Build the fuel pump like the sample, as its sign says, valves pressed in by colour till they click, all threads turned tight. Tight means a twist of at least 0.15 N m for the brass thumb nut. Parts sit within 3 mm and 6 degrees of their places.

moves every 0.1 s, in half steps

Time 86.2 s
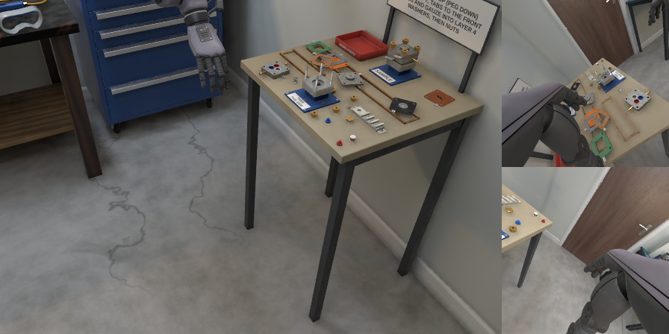C542 R476670525500600500548500412096t515488623i526605624m505606625r484606622l460602603e400603595 L539643634500600500452500588096t515512623i526395624m505394625r484394622l460398603e511572733

hold
Lm500502500
Lm500519499r501511501l500502501
Lm500544485r504542494l505524507
Lm500556462r505563467l511553495
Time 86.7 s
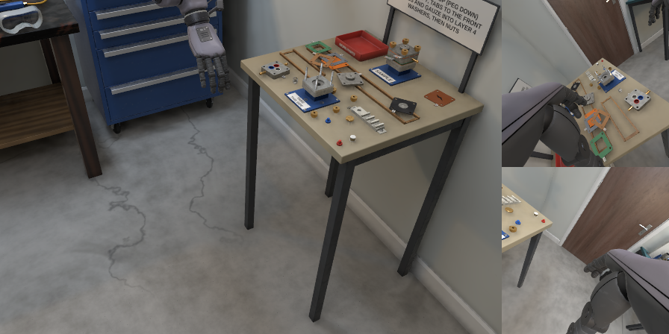C542 R476670525500600500548500412096t515488623i526605624m505606625r484606622l460602603e400603595 L539643634500600500452500588093t515512623i526395624m505415623r485409623l462404606e511572733

Li500501500m500543456r504552447l512561467
Lm500519468r501524456l508540453
Lm500505486r500505478l502512464
Li500499500m500501493r500501493l499499484
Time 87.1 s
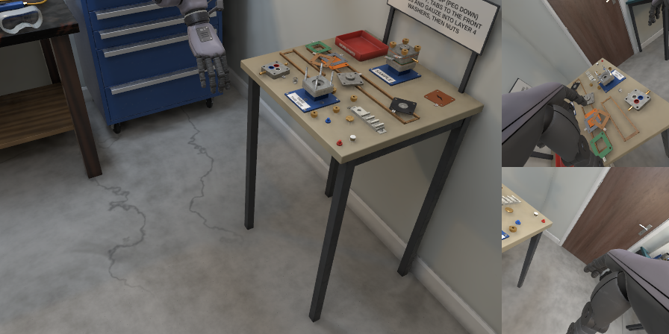C542 R476670525500600500548500412096t515488623i526605624m505606625r484606622l460602603e400603595 L539643634500600500452500588071t515512623i526396625m505456579r489460571l473463566e511572733

Li500501501m500500495r500500495l500499494
R491498493500502500500 Lt500497501i499508501
R476494480498506500500 Lt500493501i499512501
R453486464494510502500 Lt500490501i499513500r500500499l500500499
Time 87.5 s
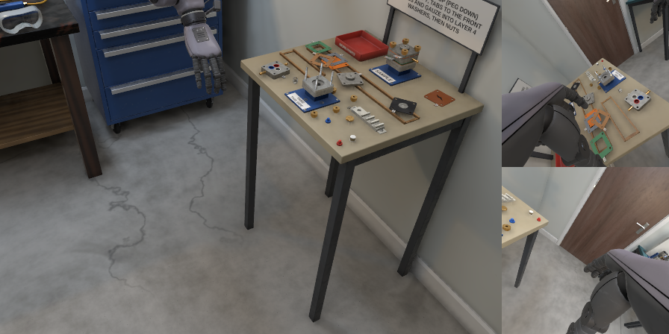C542 R473669522500600499546499411096t515488623i526605624m505606625r484606622l460602603e399603594 L539643634500600500452500588062t515507624i525405626m505456574r489460567l473462560e511572733

R432478451492514505500 Lt500489501i499511496
R417474445493516507500 Lt500490498i499510491
R415472447492516505500 Lt500489493i499510487
R412468451490516505500 Lt500489489i499509488
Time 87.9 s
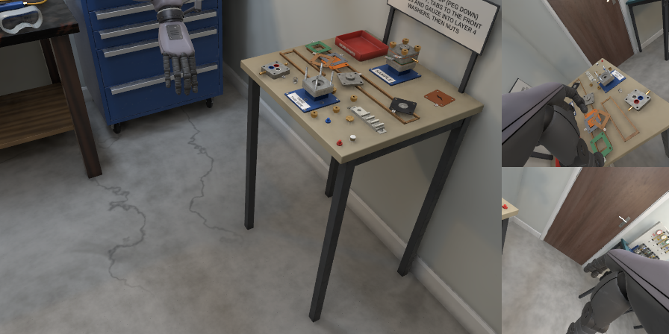C542 R455664511496600493535495407096t515488623i526605624m505606625r484606622l460602603e391607594 L539643634500600500452500588040t515493621i524420615m505456574r489460566l473462560e511572733

R410468457491516507500 Lt500489486i499509493
R409466463491516507500 Lt500490490i499510497
R409462467491516507500 Lt500490494i499510499
R408460476491516507500 Lt500490498i499506499
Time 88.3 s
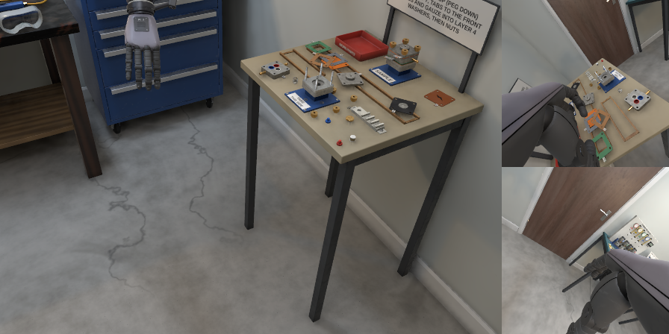C542 R436656503491599487524490404096t515488623i526605624m505606625r484606622l460602603e380611594 L539643634500600500452500588022t515480609i523432610m505456574r489460566l473462560e511572733

R406456482491516507500 Lt500494499i500505499
R407456492491514509500 Lt500497500i500502500
R404454498489514509500 Lt500499500
R406454506489512509500 Lt500499500
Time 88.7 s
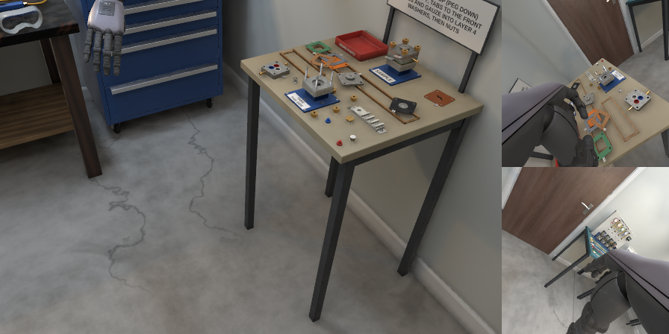C542 R415646501484597480515483403096t515488623i526605624m505606625r484606622l460602603e368615596 L539643634500600500452500588015t515475609i523435610m505456574r489460566l473462560e511571733

R409452514491512509500 Lt500497500
R414452523491512509500 Lt500498499i500503499
R414450533491510509500 Lt501492497i500509496m500500497r500500497l500500498
R418464547495508510500 Lt500500499i500501500m500501500r500499500l500501500
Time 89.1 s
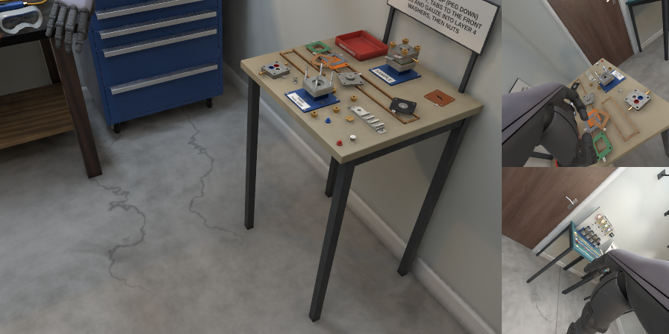C542 R399637505478594476509477403096t515488623i526605624m505606625r484606622l460602603e353617600 L539643634500600500452500588010t516472608i522438608m505456574r489460566l473462559e512571733

R418482557499508514500 Lt500500501i500497501m500500501r500500501l500500501
R421498567501506516500 Ll500500501
R426506572505506516500
R428510576507504515500
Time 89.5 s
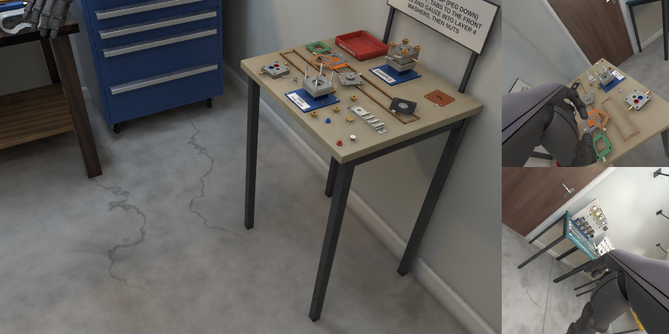C542 R380635520466591478507479403096t515488623i526605624m505606625r484606622l460602603e337617608 L539643634500600500452500588012t516472608i523435609m505456575r489460566l473463560e512571733

R430512578509504515500
R432514580511504517500
R436514580513504517500
R446514571511502515500
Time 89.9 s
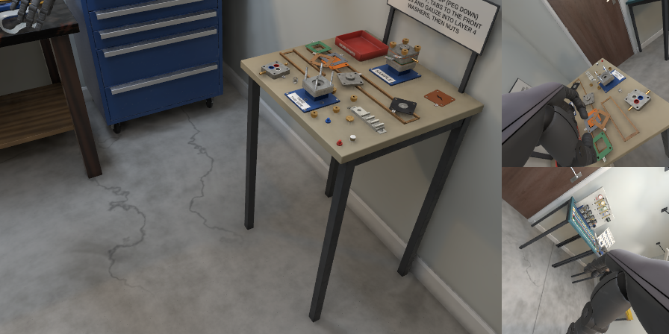C542 R367637535457589484506486401096t515488623i526605624m505606625r484606622l460602603e322613617 L539643634500600500452500588012t516472609i523435609m505456575r489460566l473463560e511571733

R460512553509500511500
R476508530507500507500
R491504511
hold
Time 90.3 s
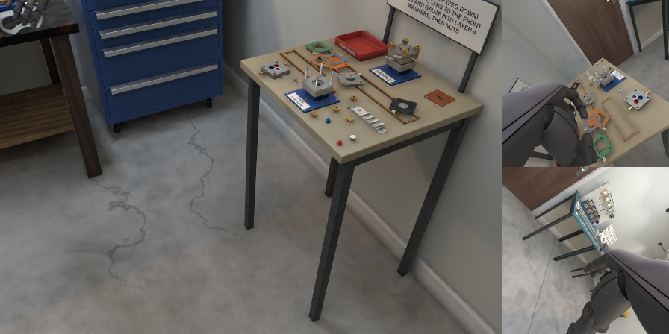C542 R361638543452587488507490401096t515488623i526605624m505606625r484606622l460602603e316611621 L539643634500600500452500588012t516472609i523435609m505456575r489460566l473463560e511572733

R500500500
hold
R500500500 B503499501
B510498504
B521496509
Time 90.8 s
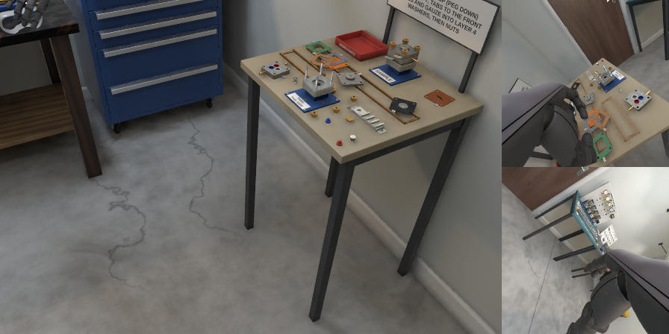C542 R361639542452587488507490401096t515488623i526605624m505606625r484606622l460602603e317611619 L539643633500600500452500588012t516472609i523435609m505456575r489460566l473463560e511572732

B532494514
B542492518
B549491521
B557490524
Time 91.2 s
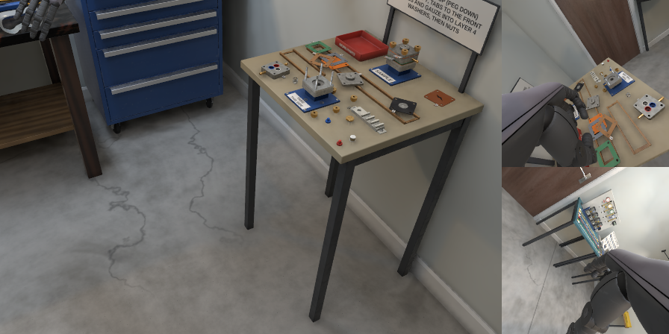C542 R373639524452587486512490401096t515488623i526605624m505606625r484606622l460602603e324611600 L545643625500600500447500585012t516472609i523435609m505456575r489460566l473463560e513572722

B563489526
B566488527
B568488529
B568488529
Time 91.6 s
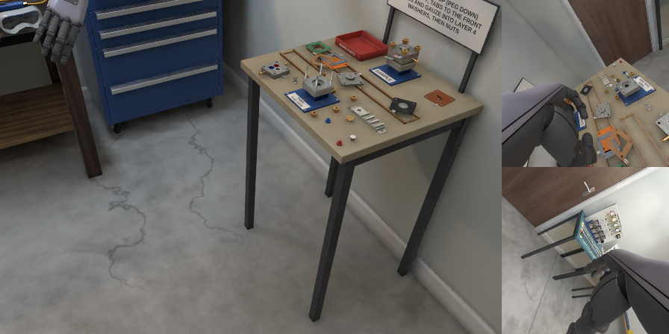C542 R393638496454587482520490403096t515488623i526605624m505606625r484606622l460602603e339611568 L557643609500600500441500581012t516472609i523435609m505456575r489460566l473463560e517572704

B568488529
B565488527
B559489525
B553491523
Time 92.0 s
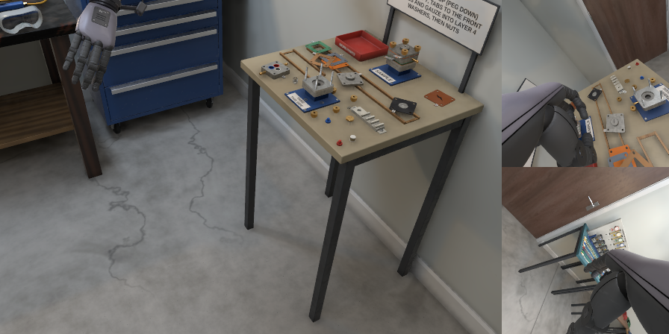C542 R416638469455587478528490404096t515488623i526605624m505606625r484606622l460602603e355611537 L570643596500600500435500576012t516472609i523435609m505456575r489460566l473463560e523572687

B547492520
B537493515
B527494512
B516497507
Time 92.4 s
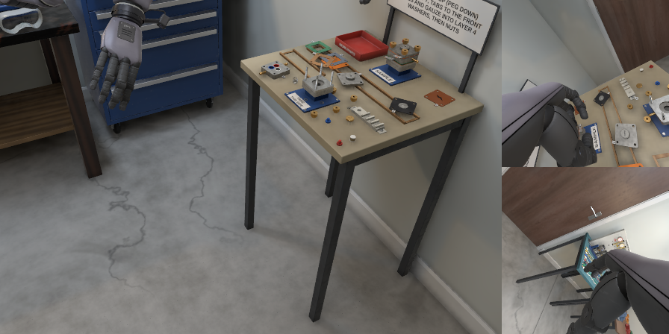C542 R431638454456587476532490406096t515488623i526605624m505606625r484606622l460602603e367611519 L579643588500600500431500572012t516472609i523435609m505456575r489460566l473463560e527572677

hold
hold
hold
hold
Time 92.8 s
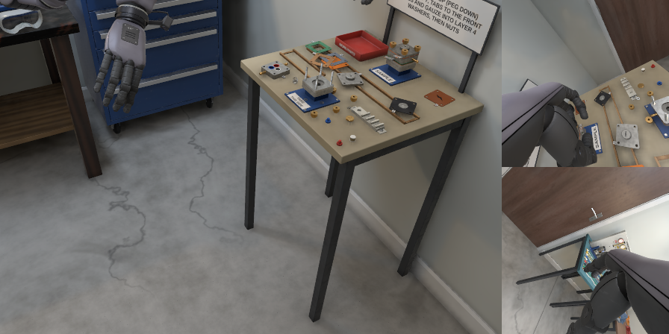C542 R432639453456587476533490406096t515488623i526605624m505606625r484606622l460602603e368611517 L580643588500600500431500572012t516472609i523435609m505456575r489460566l473463560e527572676

hold
hold
L498502500
L492510497500506498500
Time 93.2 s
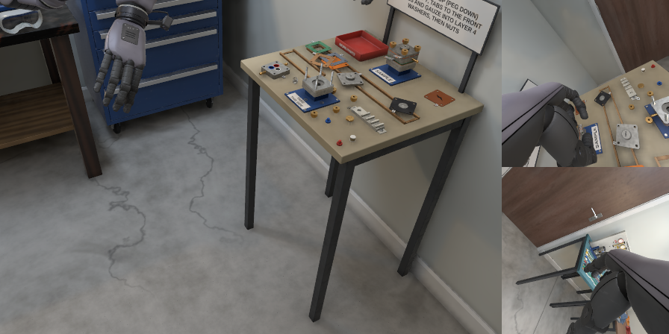C542 R432638453457587476533490406096t515488623i526605624m505606625r484606622l460602603e368611517 L580643588500600500431500572012t516472609i523435609m505456575r489460566l473463560e527572676

L481522492502514496500
L465544485503528492500
L448562478503540488500
L436576475503548484500
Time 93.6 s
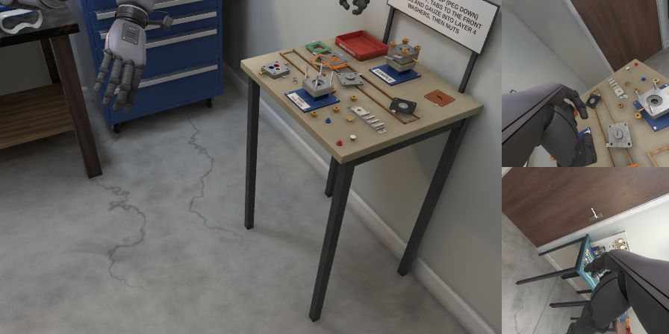C542 R432638453456587476533490406096t515488623i526605624m505606625r484606622l460602603e368611517 L573652585506600501445502583012t516472609i523435609m505456575r489460566l473463560e513588672

L430584474502552482500
L431582472501554482500
L432584474499556482500
L434584475497554482500
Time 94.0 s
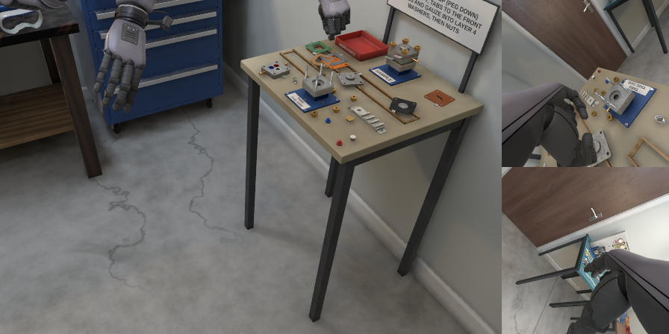C542 R432638453456587476533490406096t515488623i526605624m505606625r484606622l460602603e368611517 L560667580517599498476506597012t516472609i523435609m505456575r489460566l473463560e493604661

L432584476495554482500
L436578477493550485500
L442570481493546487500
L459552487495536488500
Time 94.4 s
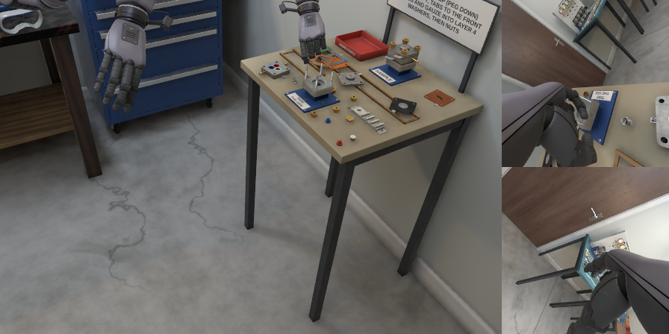C542 R432638453456587476533490406096t515488623i526605624m505606625r484606622l460602603e368611517 L545686573527595484518511598012t516472609i523435609m505456575r489460566l473463560e484609653

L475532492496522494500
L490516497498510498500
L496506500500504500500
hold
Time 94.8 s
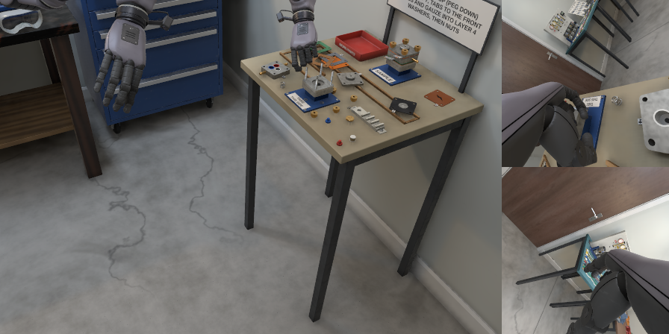C542 R432638453457587476533490406096t515488623i526605624m505606625r484606622l460602603e368611517 L542690572528594480528512595012t516472609i523435609m505456575r489460566l473463560e484610651

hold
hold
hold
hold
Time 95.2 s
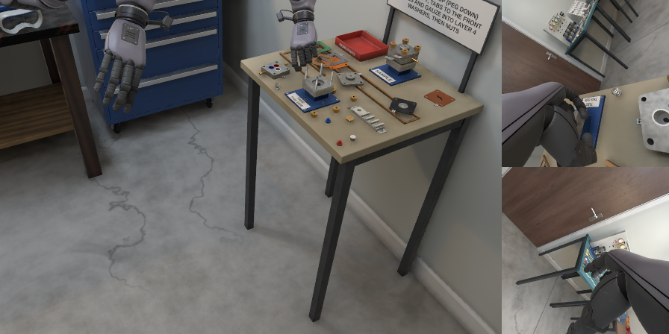C542 R432638453457587476533490406096t515488623i526605624m505606625r484606622l460602603e368611517 L542690572528594480528512595012t516472609i523435609m505456575r489460566l473463560e484610651

L489500491498500498500
L472500480498500494500
L447500466495500490500
L434500457493500489500
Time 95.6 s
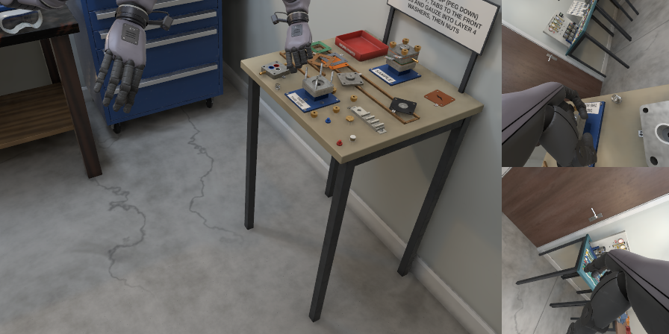C542 R432638453457587476533490406096t515488623i526605624m505606625r484606622l460602603e368611517 L537690568531592478529513595012t516472609i523435609m505456575r489460566l473463560e477611648

L443500461493500491500
L460500473496500494500
L483500487498500496500
hold
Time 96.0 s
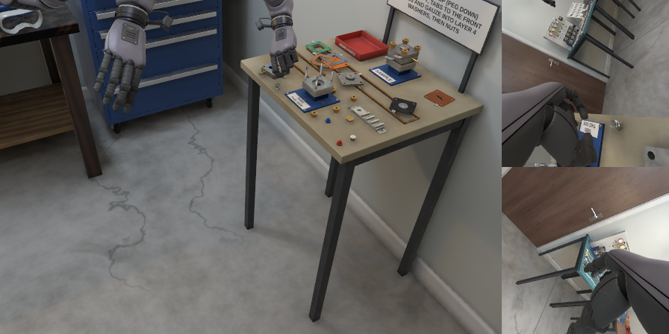C542 R432638453457587476533490406096t515488623i526605624m505606625r484606622l460602603e368611517 L528690562536590475529515594012t516472609i523435609m505456575r489460566l473463560e465612642

hold
hold
L492510503
L484524505
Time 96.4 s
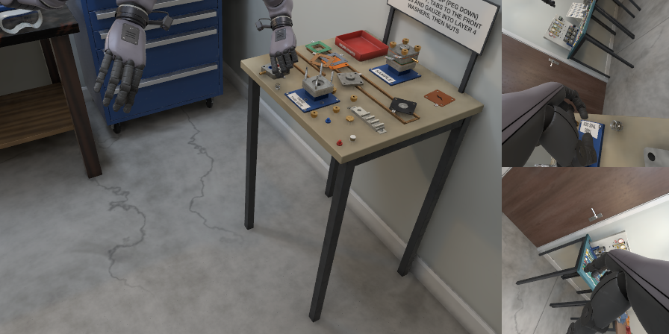C542 R432638453457587476533490406096t515488623i526605624m505606625r484606622l460602603e368611517 L528691562536590475530515594012t516472609i523435609m505456575r489460566l473463560e465612642

L478538506
L478546506
L486538503
L496524502
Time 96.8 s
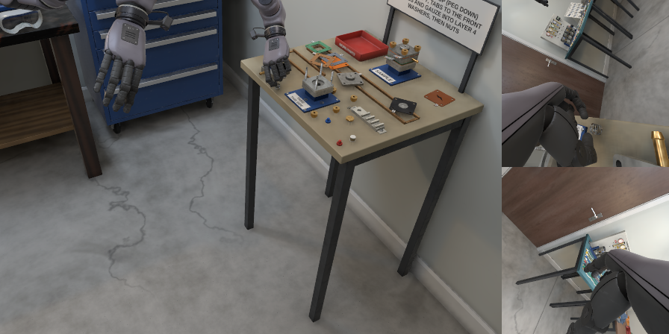C542 R432638453456587476533490406096t515488623i526605624m505606625r484606622l460602603e368611517 L524699563536590475529515594012t516472609i523435609m505456575r489460566l473463560e465613640

hold
L500502500
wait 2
Lt500496500i500501500
L500502500t500493500i500505500
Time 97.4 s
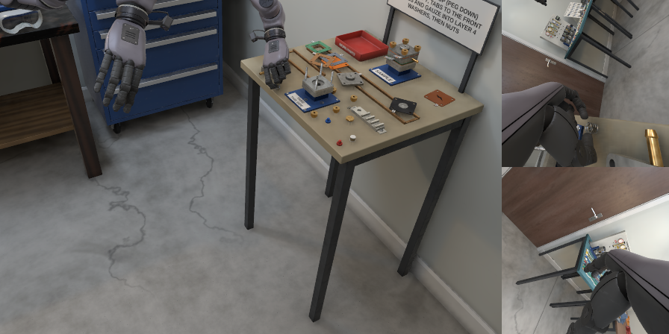C542 R432638453457587476533490406096t515488623i526605624m505606625r484606622l460602603e368611517 L524701563536590475529515594012t516472609i523435609m505456575r489460566l473463560e465613639

hold
Lt500497500i500505500
Lt500499500i500505500
Lt500503500i500501500
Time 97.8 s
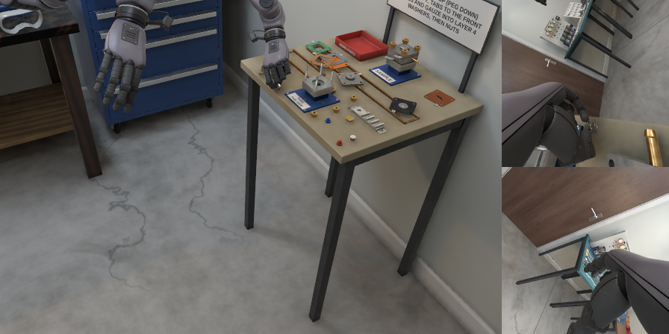C542 R432638453457587476533490406096t515488623i526605624m505606625r484606622l460602603e368611517 L524701563536590475529515594003t516466609i522440610m505456575r489460566l473463560e465613639

Lt501499498i500503498m500500498r500500498l500500499
Lm500500497r500500497l500500498
Lt501496498i500504498l500500497
Lt500496499i500504499m500500497r500500497
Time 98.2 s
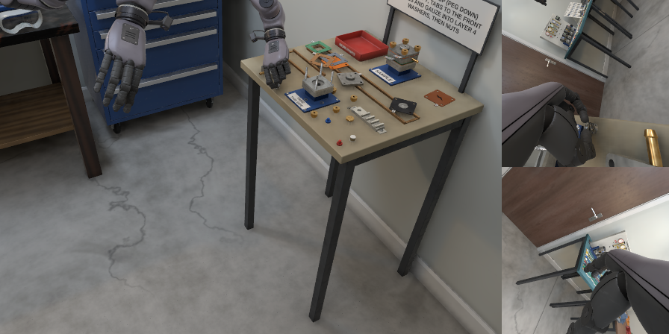C542 R432638453457587476533490406096t515488623i526605624m505606625r484606622l460602603e368611517 L524701563536590475529515594003t516467608i522442609m505456572r489460564l473463558e465613639

Lt500495499i500505499m500500497l500500498
Li499505498m500500497r500500497l500499498
Lt501493497i500506497m500500497r500499498
L500500500t502492497i500507497m500500497r500499498l500499498
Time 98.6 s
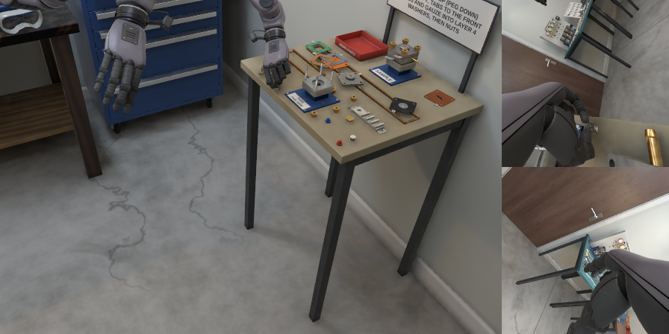C542 R432638453457587476533490406096t515488623i526605624m505606625r484606622l460602603e368611517 L524701563536590475529515594003t515467608i522442609m505456569r489460561l473462555e465613639

L500492500
L500482500t502491496i499508496m500500497r500499498l500499498
L500464500t502490496i499509495r500499498l500499498
L502446500500502500500t502489495i499510494m500499498r500499497
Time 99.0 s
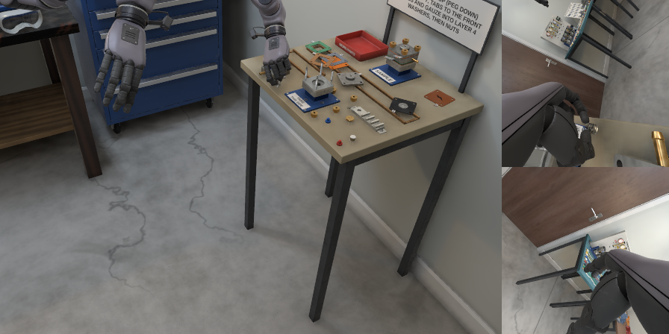C542 R432638453457587476533490406096t515488623i526605624m505606625r484606622l460602603e368611517 L524698563536590475529515594003t515467609i522442610m505456566r488459559l473461553e464612641

L506424498500504502500
L510408495500504502500
L517406493502508504500t503489495m500500498r500499499l500499499
L525412490504514506500
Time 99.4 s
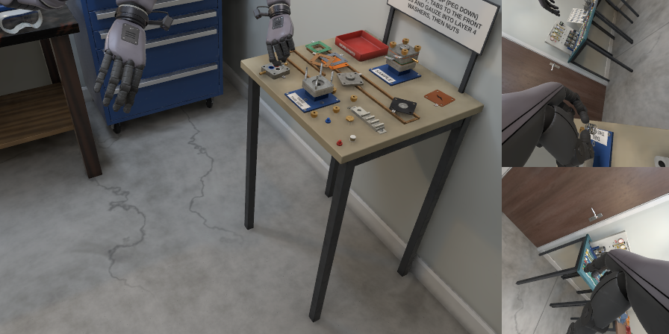C542 R432638453457587476533490406096t515488623i526605624m505606625r484606622l460602603e368611517 L525679562533591474533514593003t514467609i522443610m505455564r488458557l472460552e462609645

L547430482507524507500
L564452475509534511500
L580478469513542515500
L588500467517548515500
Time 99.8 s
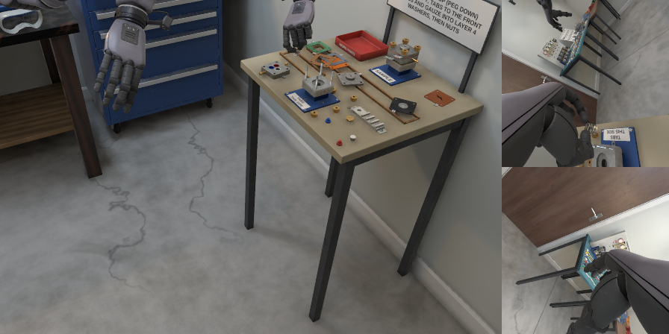C542 R432639453457587476533490406096t515488623i526605624m505606625r484606622l460602603e368611517 L537669558520595475552511584003t514467609i522443610m505455562r488457556l472460551e486614645

L580524469515542513500
L566542472513536511500
L541560483511524507500
L523568488506514503500
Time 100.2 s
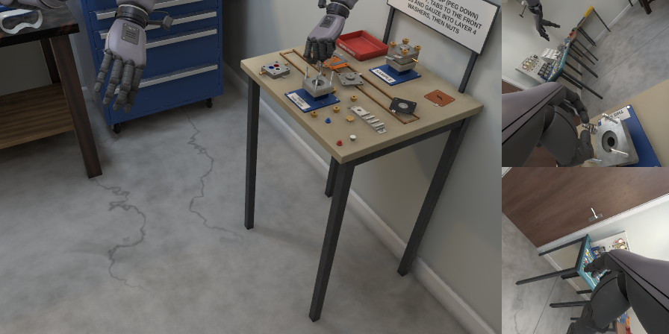C542 R432638453457587476533490406096t515488623i526605624m505606625r484606622l460602603e368611517 L551677553507598480572509569003t514467609i522443610m505455562r488457556l472460551e506617627

L510560495504508502500
L506536498
L502518500
hold
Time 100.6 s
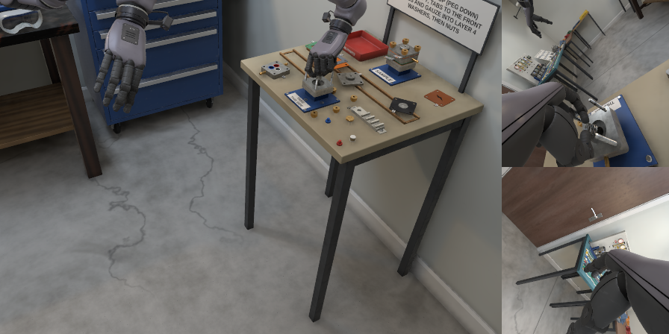C542 R432638453457587476533490406096t515488623i526605624m505606625r484606622l460602603e368611517 L552686552505598482574509567003t514467609i522443610m505455562r488457556l472460551e508618620

Lt504489494
hold
L500502500
L500508500
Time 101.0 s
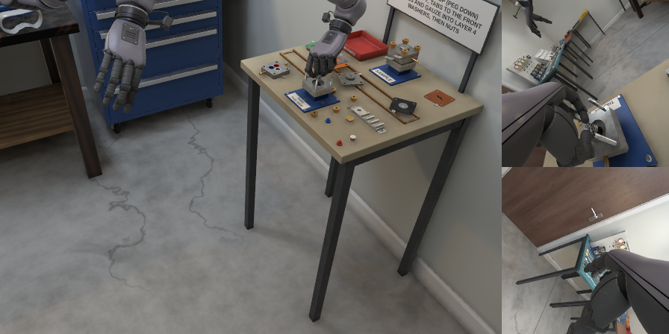C542 R432638453457587476533490406096t515488623i526605624m505606625r484606622l460602603e368611517 L552686552506598482574508567003t515467609i522442610m505455562r488457556l472460551e508618620

L500514502
L500512502
L500508500
L502504498
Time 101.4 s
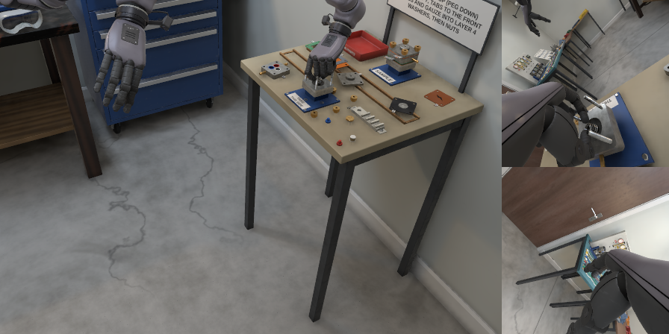C542 R432638453457587476533490406096t515488623i526605624m505606625r484606622l460602603e368611517 L552689552506598482574508567003t515467609i522442610m505455562r488457556l472460551e508618619

L502504500
L500502502
hold
L498500500
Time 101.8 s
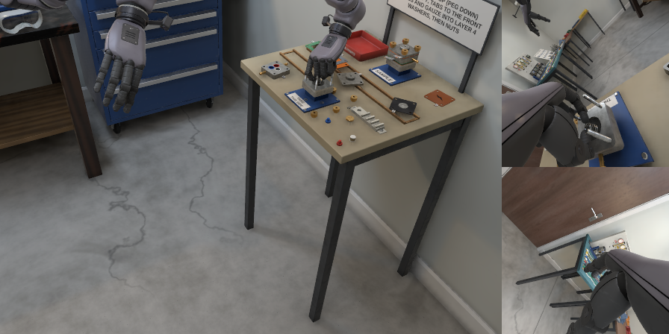C542 R432638453457587476533490406096t515488623i526605624m505606625r484606622l460602603e368611517 L552689552506598482574508567003t515467609i522442610m505455562r488457556l472460551e508618619

L496502498
L498502498
L500502498
L504500498
